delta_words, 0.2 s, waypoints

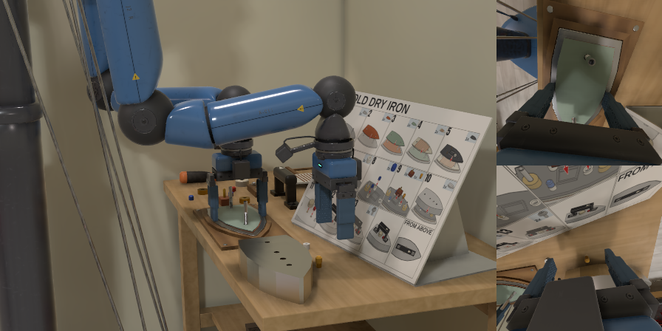R 140 423 1399, 0 100 0, 26 0 -97, 94. L -33 465 1642, 0 100 0, 97 0 25, 91. Base. Camera 1296, -1 22 98, 100 3 0

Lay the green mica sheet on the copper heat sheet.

R right 0 L right 0 tipaway 0 B500500500
